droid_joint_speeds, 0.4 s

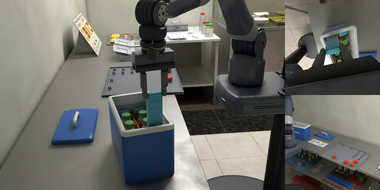R joints -44 48 49 0 83 -58, 480 405 286, 0 0 -100, 98 20 0, 46. Torso joints 582. Base. Camera 541 1224 629, -3 -92 -39, -100 5 -4

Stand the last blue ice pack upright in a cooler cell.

[0.02, 0.02, 0.11, 0.03, -0.13, -0.02, 0.61, 0.000, 0.000, 0.000, 0.000]
